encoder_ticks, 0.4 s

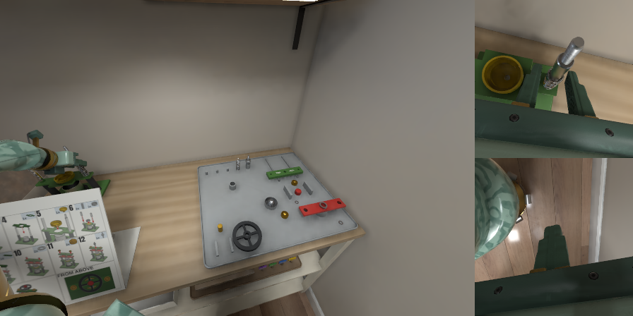R joints -7 13 -26 42 -2 -19 -3, 151 -289 466, 19 -5 -98, 66 -73 17, 0. L joints 76 101 -92 76 95 -31 -156, 374 783 1011, 57 39 -72, 56 -83 0, 32. Torso joints 367. Base. Head 20 38. Camera 137 30 1417, 74 27 -62, 34 -94 0
1969,2197,1751,2525,2025,1833,2018,0,2909,3199,997,2916,3129,1697,275,32,367,0,0,2048,2275,2479

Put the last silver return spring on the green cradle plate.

1965,2199,1751,2534,2029,1828,2018,0,2951,3294,1107,3037,3130,1522,344,40,366,0,0,2048,2275,2480
